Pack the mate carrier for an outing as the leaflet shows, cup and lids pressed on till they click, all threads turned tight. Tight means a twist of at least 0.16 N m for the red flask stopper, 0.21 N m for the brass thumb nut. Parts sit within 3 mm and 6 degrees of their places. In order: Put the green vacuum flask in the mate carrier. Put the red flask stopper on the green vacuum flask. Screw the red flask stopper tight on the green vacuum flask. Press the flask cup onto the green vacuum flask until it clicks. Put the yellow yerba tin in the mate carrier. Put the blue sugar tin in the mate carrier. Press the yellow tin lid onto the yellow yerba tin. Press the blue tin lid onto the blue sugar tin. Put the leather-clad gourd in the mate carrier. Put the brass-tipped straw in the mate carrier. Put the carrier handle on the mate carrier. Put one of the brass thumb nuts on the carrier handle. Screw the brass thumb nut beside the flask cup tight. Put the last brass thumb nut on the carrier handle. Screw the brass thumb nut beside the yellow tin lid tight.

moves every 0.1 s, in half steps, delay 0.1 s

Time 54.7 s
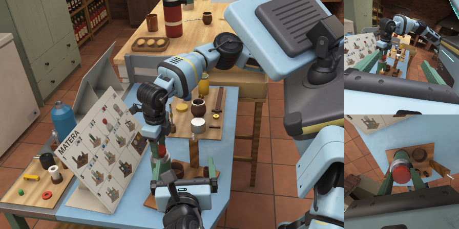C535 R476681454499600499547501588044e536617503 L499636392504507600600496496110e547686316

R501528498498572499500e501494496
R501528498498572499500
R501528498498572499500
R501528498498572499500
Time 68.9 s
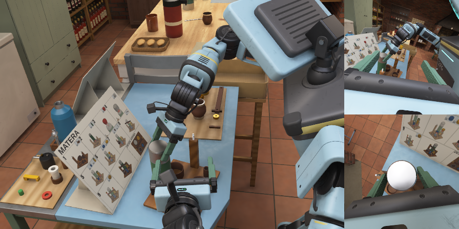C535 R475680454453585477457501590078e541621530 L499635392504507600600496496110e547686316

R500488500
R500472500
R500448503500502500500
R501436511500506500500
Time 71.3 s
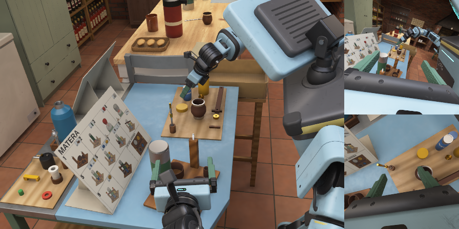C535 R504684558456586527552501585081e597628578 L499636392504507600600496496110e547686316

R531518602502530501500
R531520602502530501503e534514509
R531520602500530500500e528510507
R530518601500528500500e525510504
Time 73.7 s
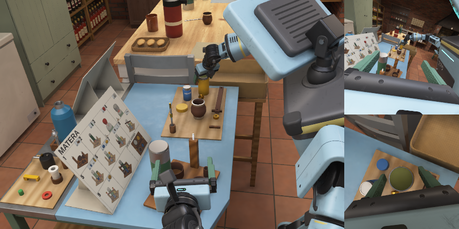C535 R523711627478585547591500542084e605639580 L499636392504507600600496496110e547686316

hold
R500500500502500501462
hold
hold
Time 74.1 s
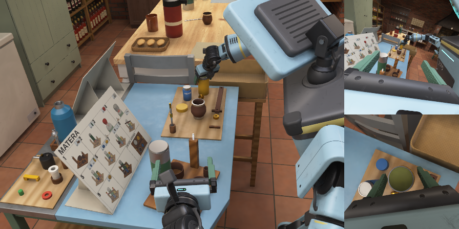C535 R523711627478585548591500542071e605639580 L499636392504507600600496496110e547686316

hold
hold
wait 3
R500486500
R500470497
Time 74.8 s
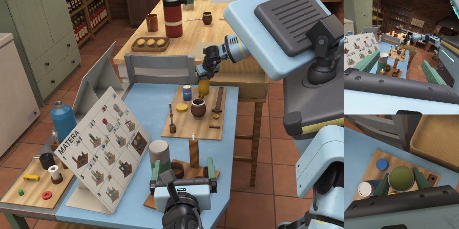C535 R523711627478585548591500542057e605639580 L499636392504507600600496496110e547686316

R496446489
R492428475e509478502
R484426449
R480434425501496498500
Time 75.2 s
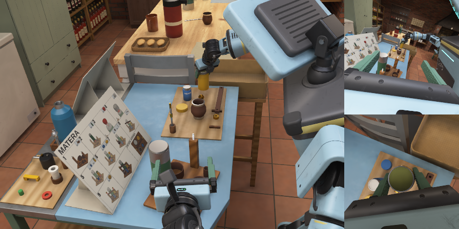C535 R523701624478585548591500542057e607636580 L499636393504507600600496496110e547686316

R475444413500482500500
R471450408498468499500
R471456402498456499500
R469460398498446499500e510492500
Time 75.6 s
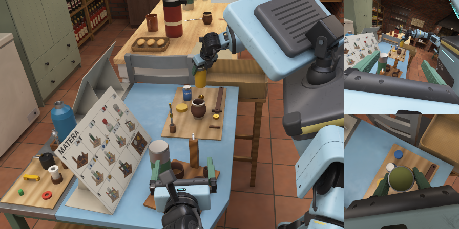C535 R518688606472585545585500553057e609634580 L499636392504507600600496496110e547686316

R468466395498440499500e510490497
R467472394497436500500e502490497
R469478391497432500500e498492499
R469482388497428500500e491492498
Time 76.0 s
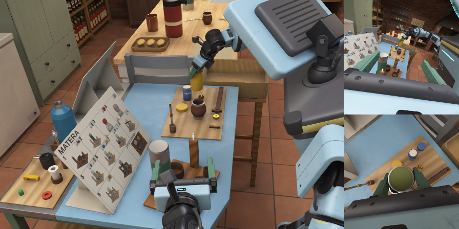C535 R511680583456585528554499584057e611632580 L499636392504507600600496496110e547686316

R467486387499426502500e481492498
R470492387500424500500e473490496
R475496388498424499500e465490495
R475498390497424500500e455490492
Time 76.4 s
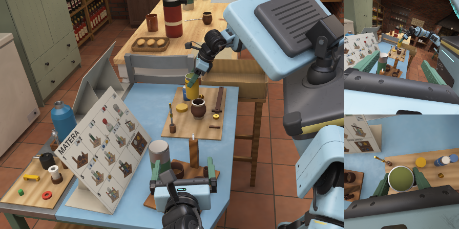C535 R504677555448585497494499600057e605629579 L499636392504507600600496496110e547686316

R475500390497424500500e449488490
R478502390497424500500e437492486
R479506391497424500500e428496481
R479510391497426500500e419498476
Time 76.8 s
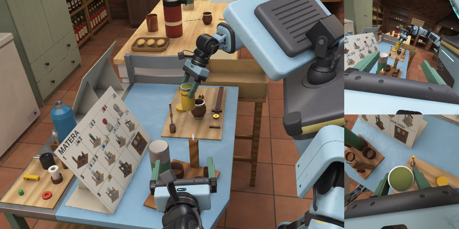C535 R500676534456585472446500584057e595627577 L499636392504507600600496496110e547686316

R481514393499426502500
R482520394499426502500
R484524395497430500500
R484528398498434499500
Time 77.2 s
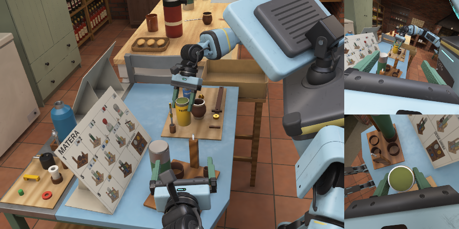C535 R495680511478585452409500542057e577628570 L499636392504507600600496496110e547686316

R483534399500438500500e407522434
R484538405499442502500e417520428
R485538413499450502500
R486536428499460502500
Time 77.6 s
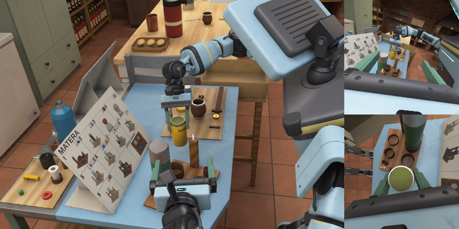C535 R491688486506585447401500489057e553635551 L499635392504507600600496496110e547686316

R491530447500474500500
R494516469500486500500
R498506486
R500502497500498500500
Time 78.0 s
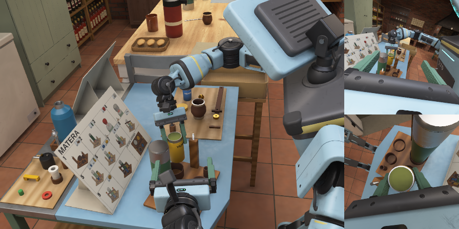C535 R489694476515584449404500472057e546639543 L499636392504507600600496496110e547686316

hold
hold
R496504492
R491512485500500503500
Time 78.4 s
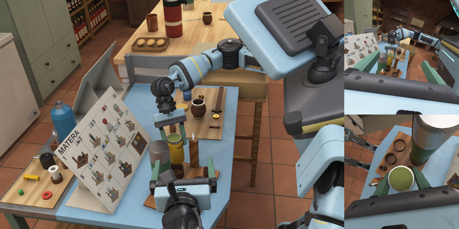C535 R489694476515584449404500471057e546639543 L499636392504507600600496496110e547686316

R488520483
R490528484
R495530491502500501500
R498526496
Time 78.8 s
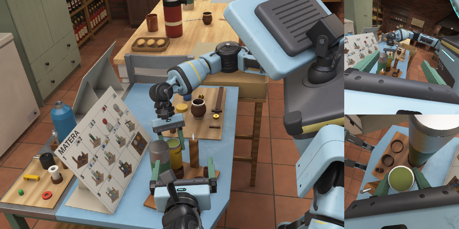C535 R487698472515585449404499471057e544641540 L499636392504507600600496496110e547686316

R498526499
R500530500
R500530500
R500530500
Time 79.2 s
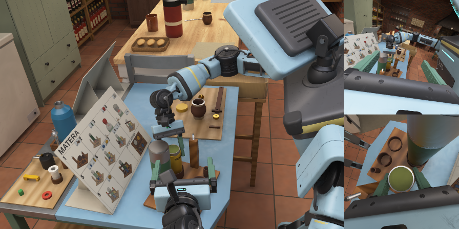C535 R487705472514585449404499471057e544644539 L499636392504507600600496496110e547686316

R500524500
R500518500
hold
hold
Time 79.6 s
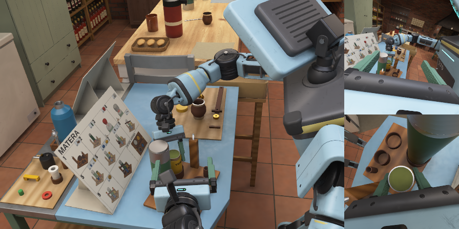C535 R487710472514585449404499471057e543648538 L499636392504507600600496496110e547686316

hold
R500504500500500500511
hold
hold
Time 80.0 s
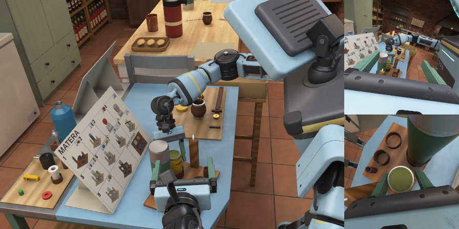C535 R487711472514585449404499471068e544648538 L499636392504507600600496496110e547686316

hold
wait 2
R500486500
R499470502
R499446502500502500500e501464508
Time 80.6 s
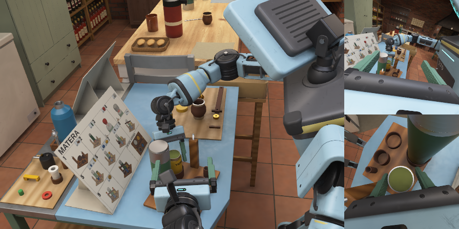C535 R487709472514585449404499471068e544647538 L499636392504507600600496496110e547686316

R501428506500506500500
R500420528500520500500
R503424554500532500500
R506440582500540500500
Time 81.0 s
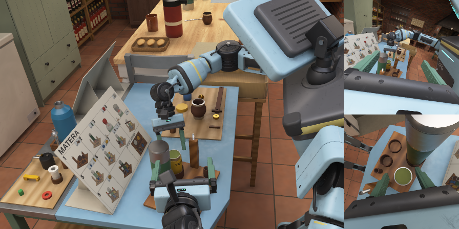C535 R487695474510585448402499479068e546639543 L499636392504507600600496496110e547686316

R507456597501544498500
R509468604501548498500e573470569
R508474606500552500500
R509478607500556500500
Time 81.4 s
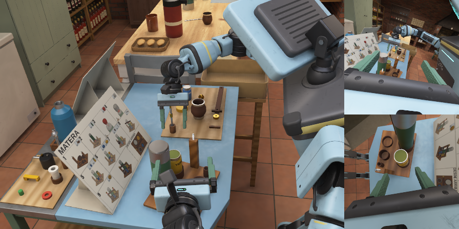C535 R489683498490585449402499517068e564630562 L499636392504507600600496496110e547686316

R508482609501558498500
R507484610500558500500
R508488611500560500500e574486536
R509492614501562498500
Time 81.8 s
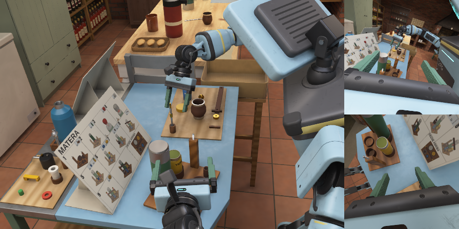C535 R490680519471585456415499553068e577629570 L499636392504507600600496496110e547686316

R510494616501562498500
R510500616501562498500
R511502614503562500500
R513506615503562500500e545500511
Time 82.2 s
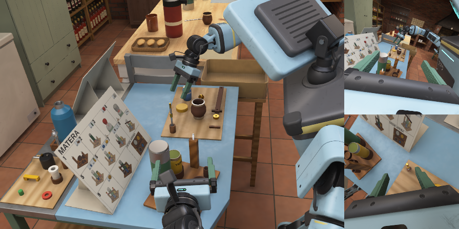C535 R492679544455585474450500586068e591628576 L499636392504507600600496496110e547686316

R514512616500562500500e537502509
R513520615500560500500e528506507
R514528614503558500500
R515536609503556500500
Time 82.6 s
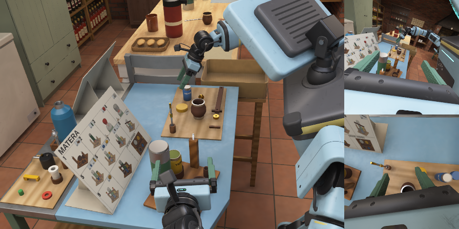C535 R495681570448586497494500600068e600629578 L499636392504507600600496496110e547686316

R516542605500554500500
R516550602500550500500
R515556599503546500500e486510499
R514558588503540500500e480508497
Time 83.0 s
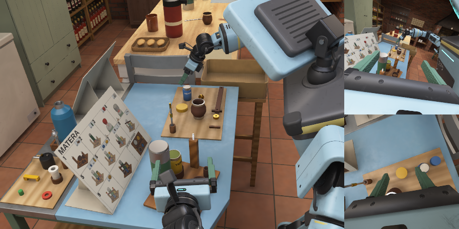C535 R498691594452586518535500594068e600632579 L499636392504507600600496496110e547686316

R511552573500534500500
R510540552500524500500
R506528531502512501500
R503512512502504501500
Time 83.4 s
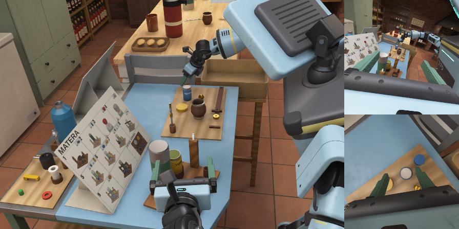C535 R501702610458586529558500582068e596634578 L499636392504507600600496496110e547686316

R500502503
hold
hold
R499510502
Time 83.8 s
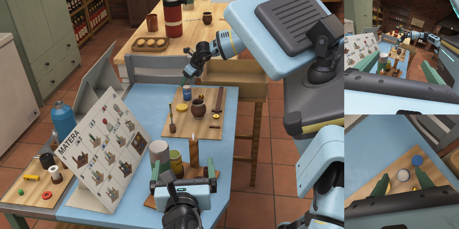C535 R501703612458586531559500580068e596635578 L499636392504507600600496496110e547686316

R499520502
R496532502
R495544503
R496550502498500499500e483524496
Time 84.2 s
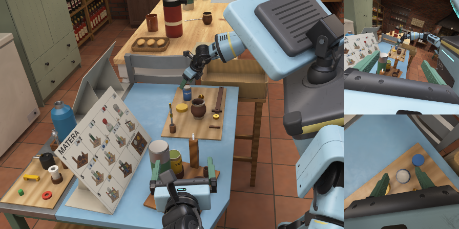C535 R501709612458586531559500580068e594636578 L499636392504507600600496496110e547686316

R497546500e484526498
R499534502
R500522500
R500510500
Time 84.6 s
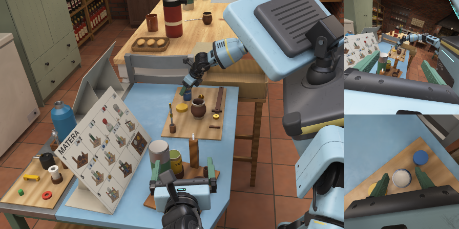C535 R500718613459586530559500580068e591641577 L499636392504507600600496496110e547686316

hold
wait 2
R500500500500500500464
hold
hold
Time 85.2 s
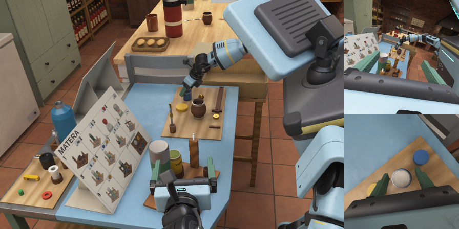C535 R500719613459586530559500580061e591642577 L499636392504507600600496496110e547686316

hold
hold
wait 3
R500488500
R498470499
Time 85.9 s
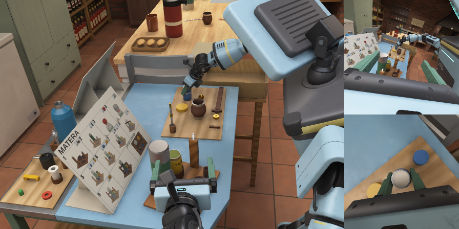C535 R500719613459586530559500580043e591642577 L499636392504507600600496496110e547686316

R499444492
R502424484501498498500
R503414464500494500500
R502414446500490500500
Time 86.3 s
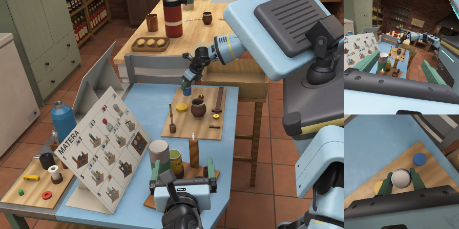C535 R500705610459586530558500581043e596636578 L499636392504507600600496496110e547686316

R504414437500486500500e532468505
R504416434500484500500e526472503
R504418431498484499500
R504418431498484499500
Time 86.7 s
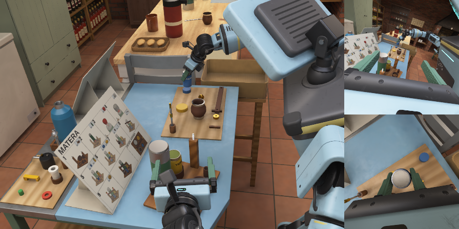C535 R501688598455585527551500586043e602632579 L499636392504507600600496496110e547686316

R504418431498484499500
R505420430500482500500
R506424423500480500500
R506432418498480499500e501474496
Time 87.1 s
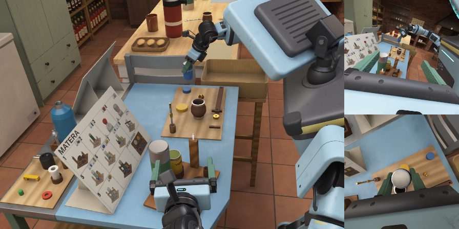C535 R503668580452586520537499593043e605627579 L499636392504507600600496496110e547686316

R508444409498480499500e501474496
R512458402500480500500e497478495
R515478397500478500500
R517494396498478499500
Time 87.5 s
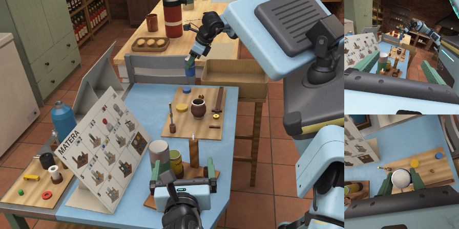C535 R505658563450586513525499597043e605623578 L499636392504507600600496496110e547686316

R518514397498480499500
R518530397498478499500
R520542401500478500500e483496496
R519550405499478502500e478500495
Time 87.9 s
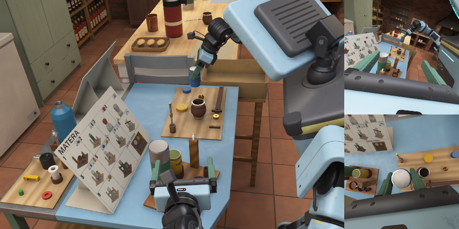C535 R509660540449586505508499600043e602622577 L499636392504507600600496496110e547686316

R520552408497478500500e474500494
R521554409498478499500
R521554409500478500500
R521554409500480500500
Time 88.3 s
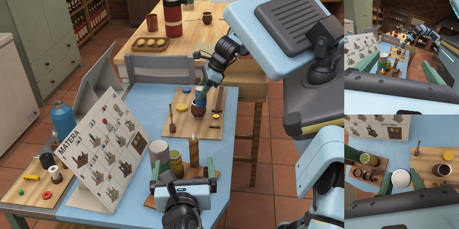C535 R514672519449586496492500600043e595622576 L499636392504507600600496496110e547686316

R521554409498480499500e441502481
R520554408498480499500e432502474
R520554408499480502500e425506466
R517554408499482502500
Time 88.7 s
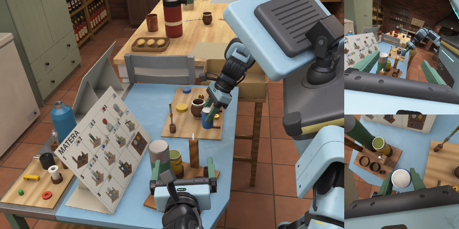C535 R518684499450586488477500597043e582622571 L499636392504507600600496496110e547686316

R510552408500482500500
R500554408500482500500e411526444
R481550411499484502500e416528433
R465544419500486500500e426528433
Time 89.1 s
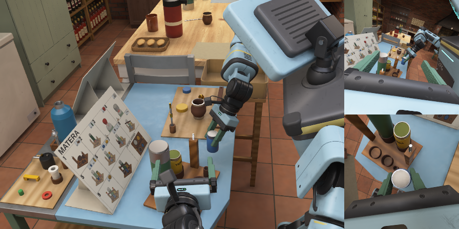C535 R520696478452586482463499593043e563627560 L499636392504507600600496496110e547686316

R446532436500488500500e444520442
R435522456499490502500e462512457
R445508476499492502500
R463502491
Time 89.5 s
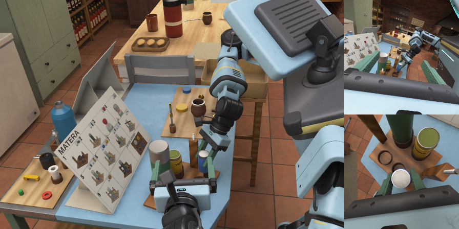C535 R509704464454586477455499589043e549631547 L499636392504507600600496496110e547686316

R481498498
R494498501500500500500
hold
hold
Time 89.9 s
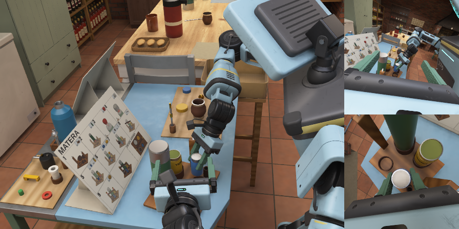C535 R505704462454586476453500588043e548632545 L499636392504507600600496496110e547686316

R503504492
R507510482498500499500
R507520478
R505528481
R504530488
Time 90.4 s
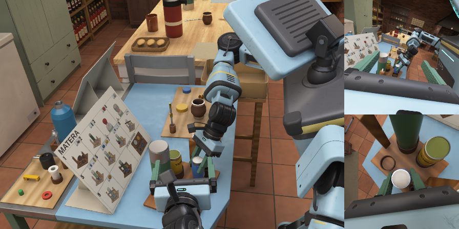C535 R506707459455586475453500588043e546634543 L499636392504507600600496496110e547686316

R502528497e493514492
R500528500
R500528500
R501526498
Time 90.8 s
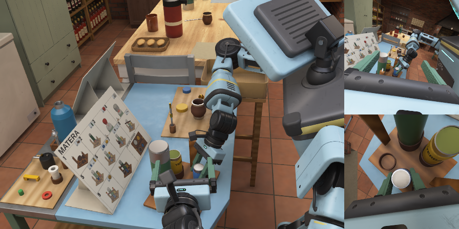C535 R506714457455586476453500588043e545638541 L499636392504507600600496496110e547686316

R500520500
R500510500
hold
hold
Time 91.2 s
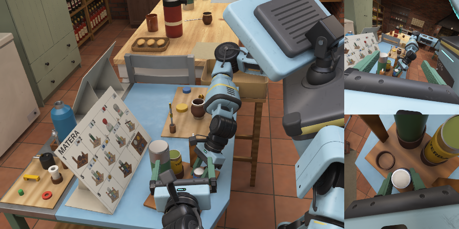C535 R506718457455586476453500588043e544642540 L499636392504507600600496496110e547686316

R500502500500500500511
hold
hold
hold
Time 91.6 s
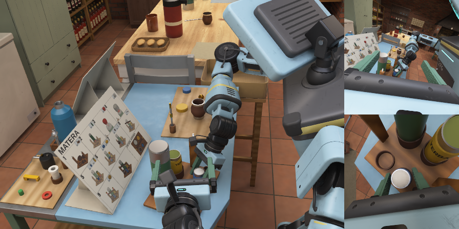C535 R506718457455586476453500588054e544642540 L499636392504507600600496496110e547686316

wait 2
R500488500
R500474500
R500452500e503460502
R496434505e508446506
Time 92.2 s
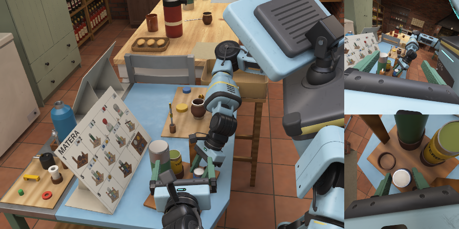C535 R506712457455586476453500588054e545638541 L499636392504507600600496496110e547686316

R486420517500498500500e519440521
R475418534500496500500e529440528
R462430554500494500500
R451444568498494499500
